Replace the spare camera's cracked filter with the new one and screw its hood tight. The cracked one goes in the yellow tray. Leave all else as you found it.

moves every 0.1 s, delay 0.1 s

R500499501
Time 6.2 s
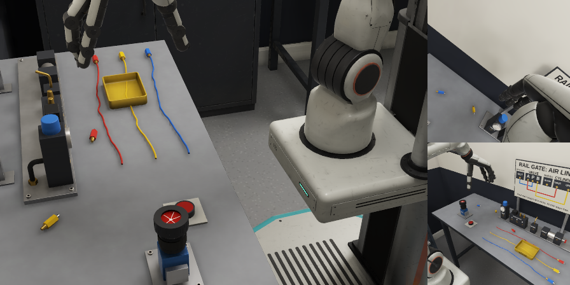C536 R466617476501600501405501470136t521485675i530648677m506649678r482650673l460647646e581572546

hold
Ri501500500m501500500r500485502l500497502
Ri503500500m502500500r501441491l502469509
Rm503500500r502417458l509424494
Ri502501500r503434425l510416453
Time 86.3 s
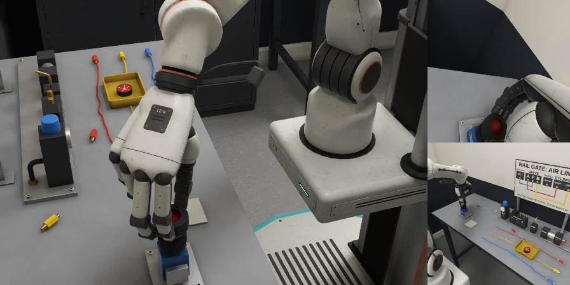C536 R482665429501600500456501410045t521533676i534600678m509600678r486560580l469559572e561572530

R501498501500521501500
R501498501500520501500
R501498501500520501500t501520496i498491498
R501498501500521501500i498490498m500489496
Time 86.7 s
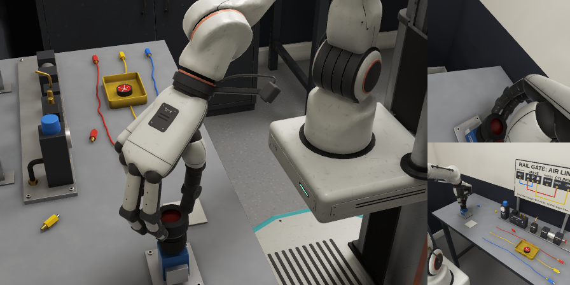C536 R482665429501600500430501429046t521533676i534600678m509600678r485561580l469559572e565571533

R501498501501523501500
R501498501501526501500
R501498500501530501500t502519496m499489497
R500498500501534500500
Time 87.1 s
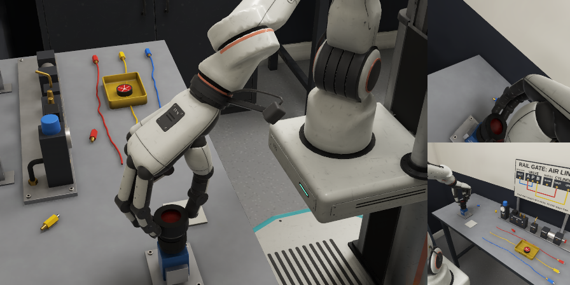C536 R482665429501600499408500460045t521534676i534601678m509600678r485561580l469559572e565571532

R500498500501538500500
R500498500501543501500
R500498500501547500500
R500498500501548500500t501518496i499491498m500490497
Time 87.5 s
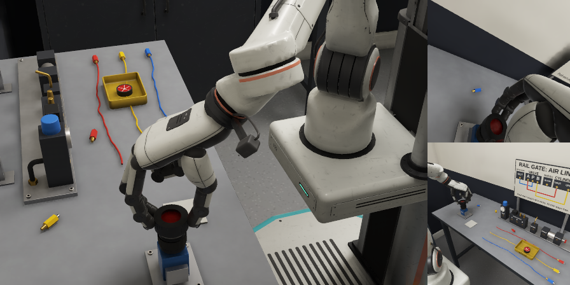C536 R482665429500600499405501530045t521533677i534600678m508600678r485561580l469559572e559574516

R500498501501548500500t501517496
R500498501501548499500i499492498m500491497
R499498501501547499500
R500498500501542499500
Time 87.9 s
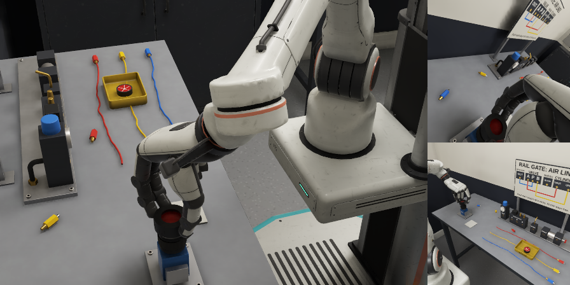C536 R482665429499600499441501581046t521533677i534600678m509599678r485561580l469559572e552581501

R500498501501533499500t501519496
R500498501501520499500t501520495i499491498m500490497
R500498501500507499500
R500498501500501499500
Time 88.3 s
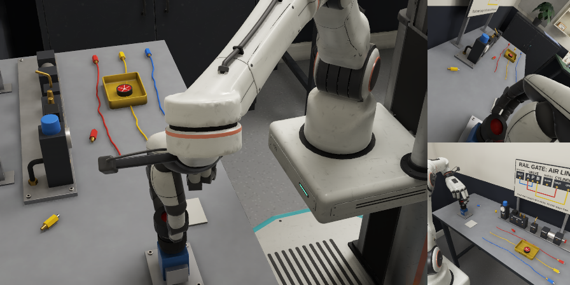C536 R482665429499600500479500598045t520533676i534600678m509600678r485561580l469559572e543590489

Rt502521495
Ri498490498
Rm500489496
hold
hold
R500497502
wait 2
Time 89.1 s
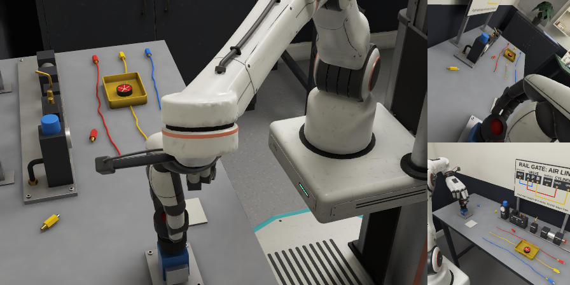C536 R482665429500600500479500598045t520533676i534600678m509599678r485561580l469559572e543591488

Rt502513498i499494499m500493498
Rt500502500i500499500m500499500
R501497502500498500500t500499500i500501500m500501500
R501497501500494500500t500499500i500502500m500502500
R501498501500483500500t500499500i500502500m500502500
R501499502500470500500t500498500i500503500m500502500
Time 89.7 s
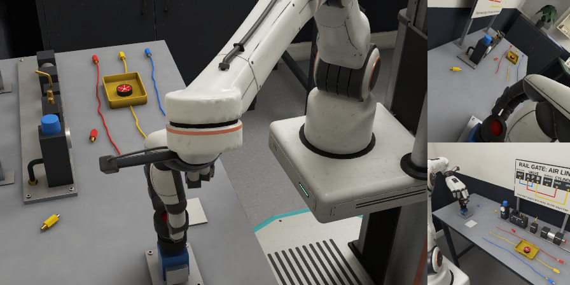C536 R482664429500600500471500596050t520530677i534602678m509602678r485561580l469559572e544590489

R501499502500461501500t500496500i500503500m500504500r500499502l501498503
R502498502499457501500t501496500r500499505l500499505
R502498501499454500500t501498500i500502500r501496507l501496506
R501498502499453501500t501500500r500498508l501498507
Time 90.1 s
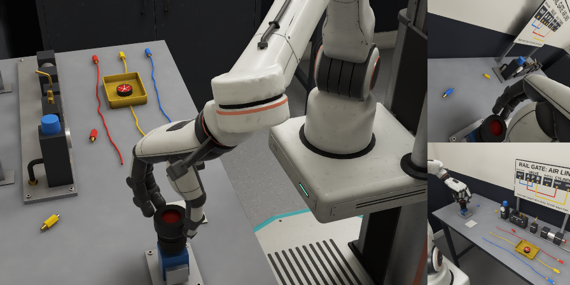C536 R482664429501600501421500562058t521526677i534605678m509606678r485559584l469558576e552580502

R501499502499452501500r500499506l500500504
R502499502499451501500r500501505l500501504
R502498502499455501500r500500503
R501498502498461500500r500500503l501500502
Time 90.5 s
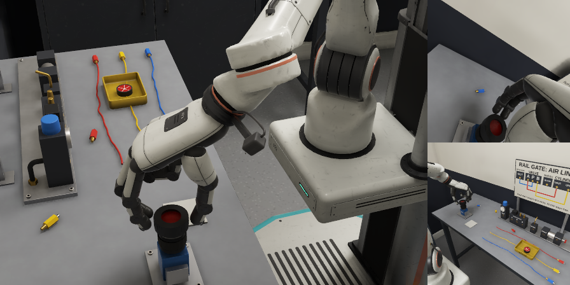C536 R482665429501600502400501493058t521526677i534606678m509606678r486558592l469556583e561573522

R500499502498465500500l501499501
R500499502498470500500l501499501
R500499502498474500500
R499499503498478500500
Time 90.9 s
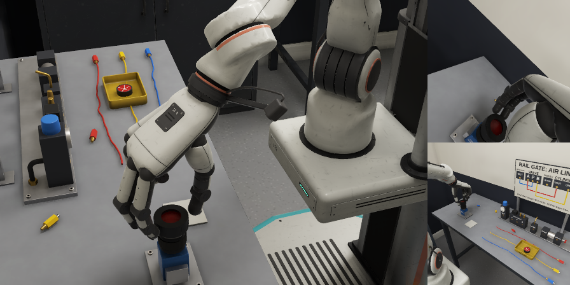C536 R482664429501600502417501444058t521527677i534606678m509606678r486557594l470555584e565571531

R499498503499479500500
R499499502499480500500
R499500501499480500500
R500500501499480499500
